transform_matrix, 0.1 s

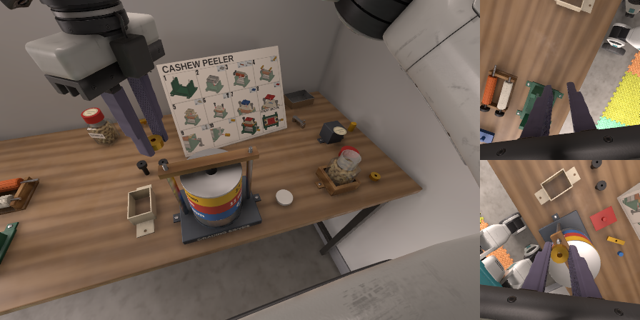R 418 50 283, 0 -1 -100, 79 -61 0, 28. L 430 380 303, 0 0 -100, -88 -48 0, 25. Base. Head -17 49. Camera 145 -23 507, 63 -19 -75, -29 -96 0
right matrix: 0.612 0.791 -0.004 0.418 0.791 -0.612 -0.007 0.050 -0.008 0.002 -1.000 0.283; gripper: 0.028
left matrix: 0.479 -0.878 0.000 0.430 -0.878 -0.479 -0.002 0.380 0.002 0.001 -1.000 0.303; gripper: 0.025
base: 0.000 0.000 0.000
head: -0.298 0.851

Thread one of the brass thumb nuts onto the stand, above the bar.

right matrix: 0.608 0.794 -0.001 0.417 0.794 -0.608 -0.004 0.054 -0.003 0.001 -1.000 0.284; gripper: 0.000
left matrix: 0.479 -0.878 0.000 0.430 -0.878 -0.479 -0.003 0.380 0.003 0.001 -1.000 0.303
